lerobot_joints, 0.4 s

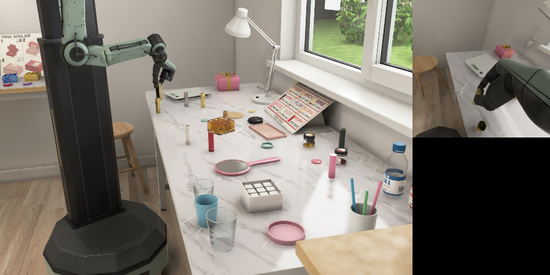R joints -82 -14 111 35 -73 -25, -20 359 127, -34 -13 -93, -36 93 0, 5, tips 19 37 148, 22 71 150, 8 53 79, -14 50 70. Torso joints 779. Base. Camera 1695 -602 553, -76 55 -34, 59 80 -3
{"j1.pos": -82.0, "j2.pos": -13.7, "j3.pos": 110.7, "j4.pos": 34.9, "j5.pos": -72.9, "j6.pos": -24.8, "grip.pos": 5, "thumb_x.pos": 19.0, "thumb_y.pos": 37.4, "thumb_z.pos": 148.4, "index_x.pos": 22.4, "index_y.pos": 70.8, "index_z.pos": 150.1, "middle_x.pos": 8.2, "middle_y.pos": 52.9, "middle_z.pos": 78.5, "ring_x.pos": -13.8, "ring_y.pos": 49.6, "ring_z.pos": 70.4, "t1.pos": 778.9, "forward.pos": 0.0, "left.pos": 0.0, "turn_left.pos": 0.0}

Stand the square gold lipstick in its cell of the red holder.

{"j1.pos": -67.3, "j2.pos": -9.0, "j3.pos": 114.4, "j4.pos": 39.6, "j5.pos": -87.0, "j6.pos": -26.9, "grip.pos": 0, "thumb_x.pos": 21.3, "thumb_y.pos": 55.6, "thumb_z.pos": 143.1, "index_x.pos": 24.5, "index_y.pos": 53.5, "index_z.pos": 144.0, "middle_x.pos": 8.2, "middle_y.pos": 53.9, "middle_z.pos": 75.5, "ring_x.pos": -13.8, "ring_y.pos": 50.6, "ring_z.pos": 67.4, "t1.pos": 778.8, "forward.pos": 0.1, "left.pos": 0.0, "turn_left.pos": 0.0}
